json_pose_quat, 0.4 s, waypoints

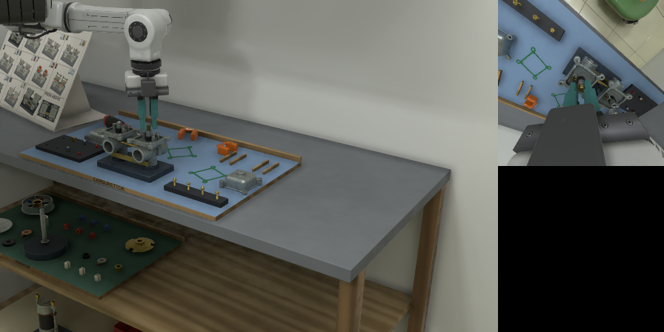R 623 -62 142, 0 0 -100, -71 70 0, 15. Base. Camera -581 -1080 705, 78 48 -39, 53 -85 2
{"arm": {"position": [0.623, -0.062, 0.142], "rotation": [0.001, 0.386, -0.923, 0.001], "gripper": 0.015}, "base": [0.000, 0.000, 0.000]}

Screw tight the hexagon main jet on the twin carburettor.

{"arm": {"position": [0.623, -0.062, 0.141], "rotation": [0.001, 0.765, -0.644, 0.001]}}
